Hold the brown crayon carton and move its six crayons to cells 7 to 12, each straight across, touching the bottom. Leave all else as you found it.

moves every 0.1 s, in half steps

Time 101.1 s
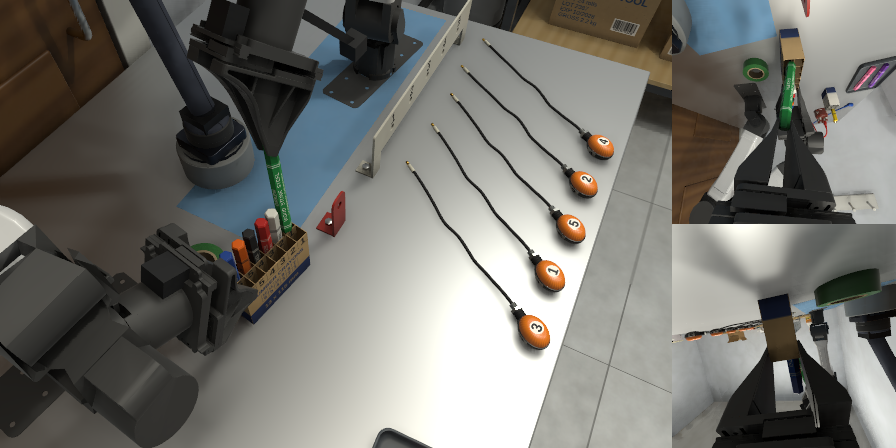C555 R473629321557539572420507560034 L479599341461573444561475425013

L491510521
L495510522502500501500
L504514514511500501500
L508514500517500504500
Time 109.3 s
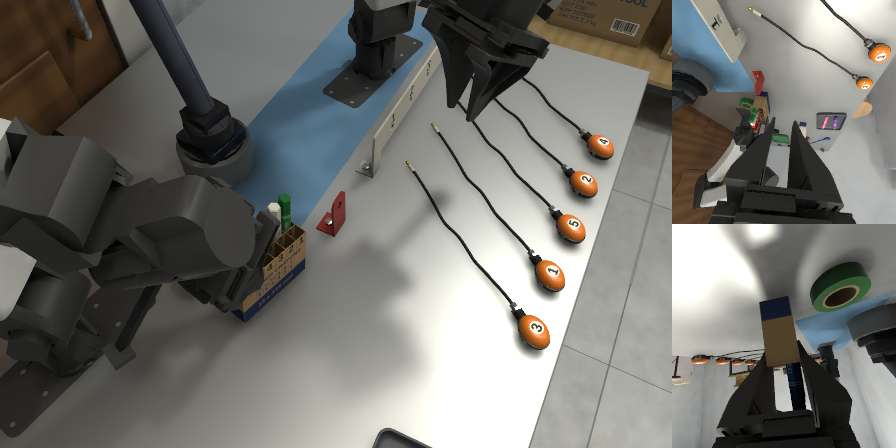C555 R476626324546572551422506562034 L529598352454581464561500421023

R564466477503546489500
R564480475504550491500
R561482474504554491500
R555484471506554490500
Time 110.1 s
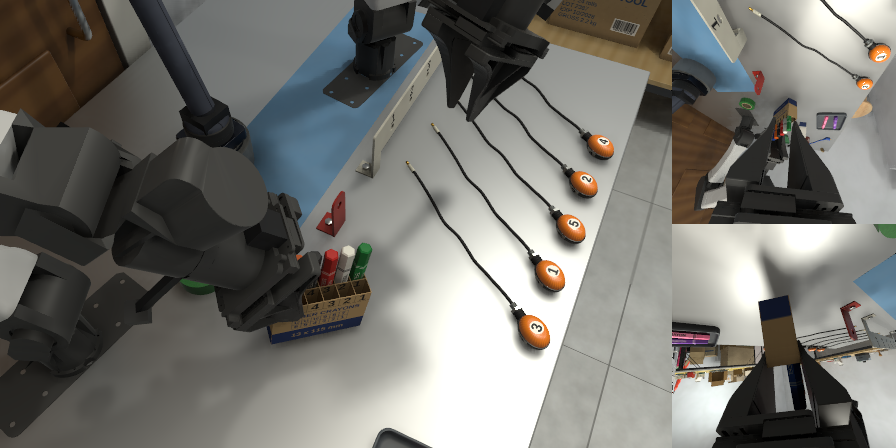C555 R489623313569570516472506596034 L529598352454581464561500421023

R512488468505550486500
R511498472505544486500
R510512483503528489500
R513522493502514491500
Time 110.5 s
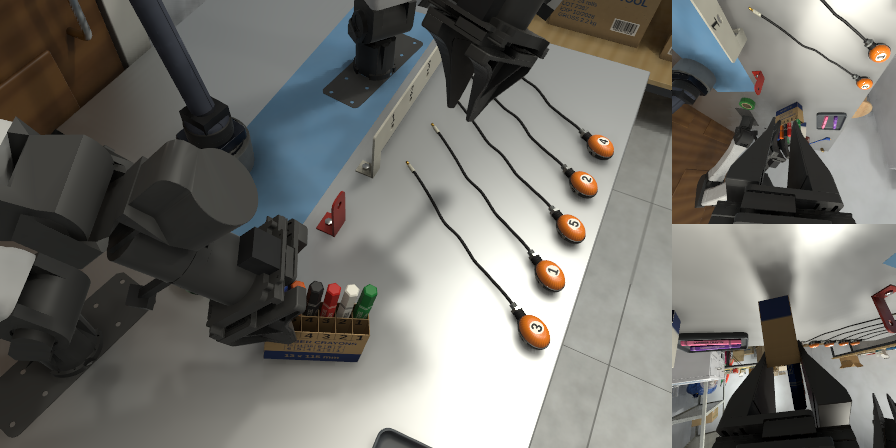C555 R488625308572570499498505600034 L529598352454581464561500421023

R510522499500506494500
R505522503499502498500
R496526501499500504500
R489528499500500508500
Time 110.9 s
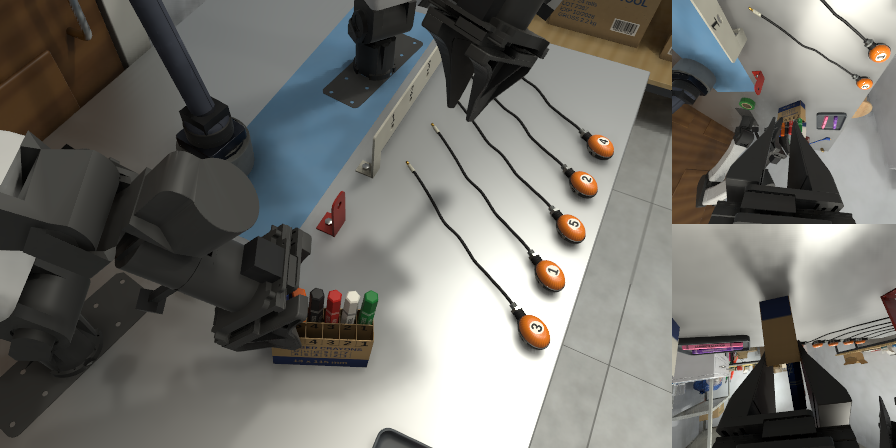C555 R489627308573568497499504600034 L529598352454581464561500421023

hold
hold
R494514500499500504526
hold
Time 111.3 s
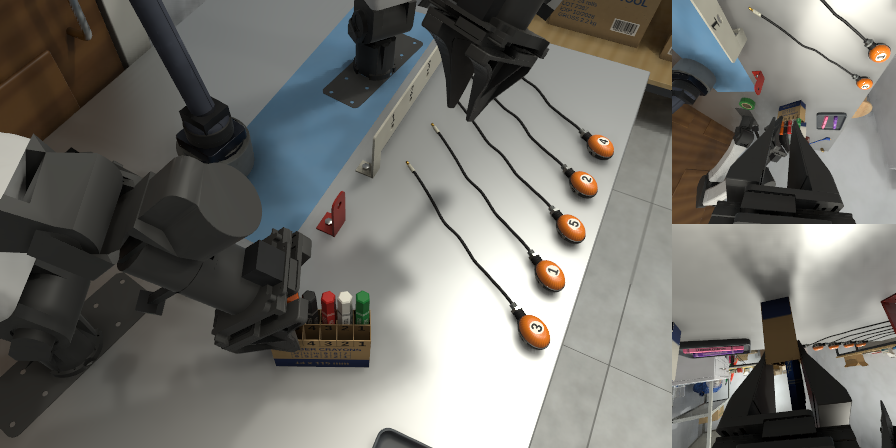C555 R489629308573569497499504600043 L529598352454581464561500421023

hold
hold
R494506500501500502515
R496480499500500500500
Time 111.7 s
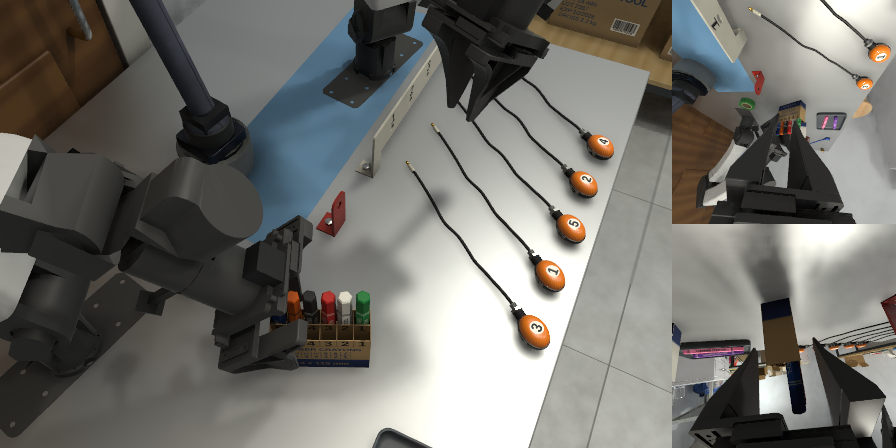C555 R489629308572569497500504600075 L529598352454581464561500421023

R494450500499500498500
R492420500501500496500
R488398501
R469396502
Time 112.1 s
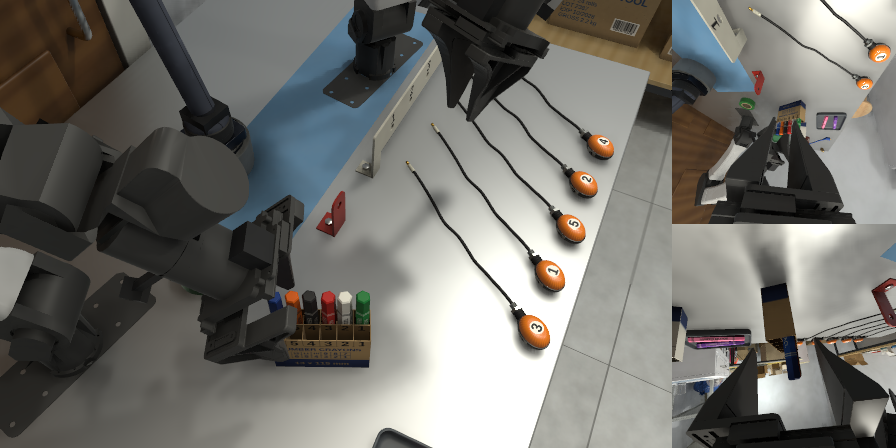C555 R487620308573569497499504600075 L529598352454581464561500421023

R447400501
R428408502
R422416502
R430432502
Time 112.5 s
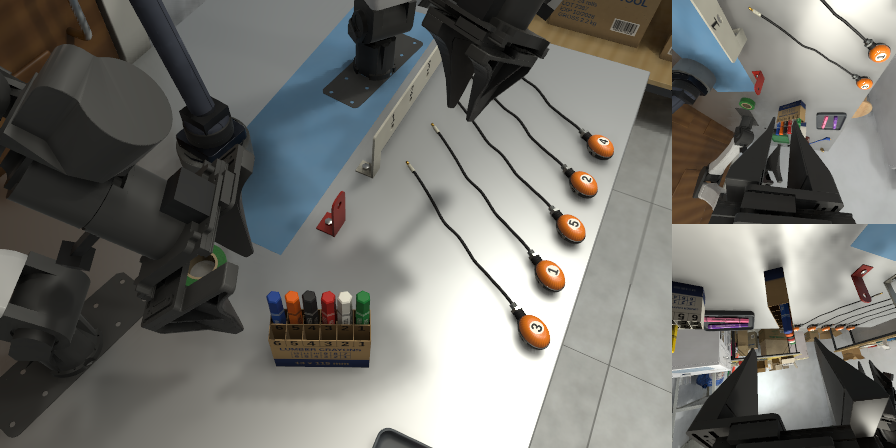C555 R477604308573568497500504600075 L529598352454581464561500421023

R445450502
R468470502
R482482501499500498500
hold
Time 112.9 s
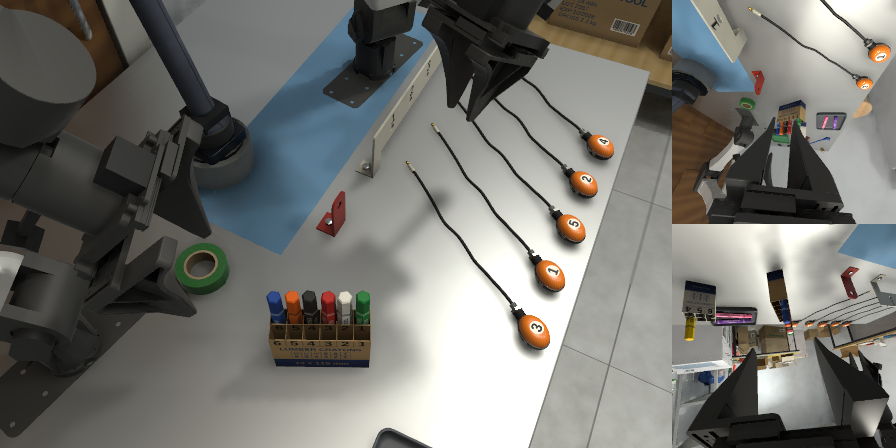C555 R470599308573569498499504600075 L529598352454581464561500421023

hold
hold
hold
hold
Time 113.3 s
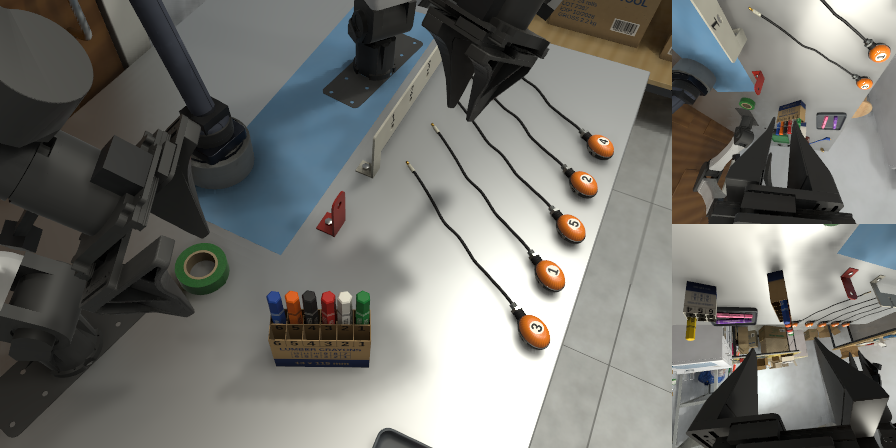C555 R470599308573569498499504600075 L529598352454581464561500421023

hold
hold
hold
hold
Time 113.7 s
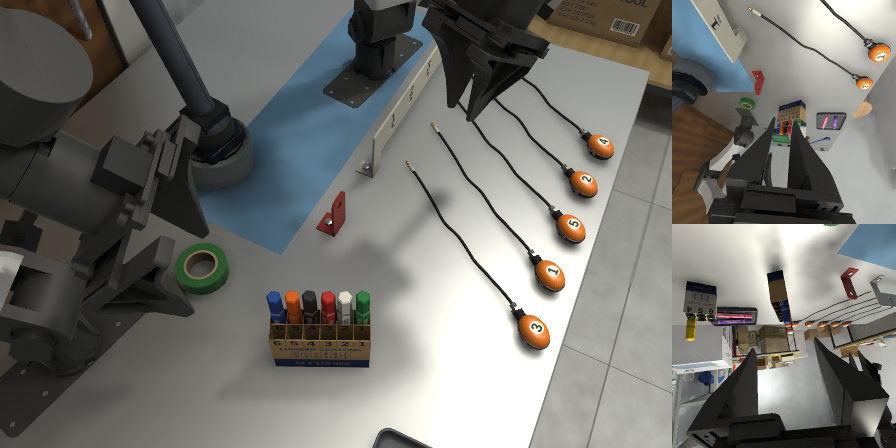C555 R470599308573569498499504600075 L529598352454581464561500421023

hold
hold
hold
hold
L499498498
done
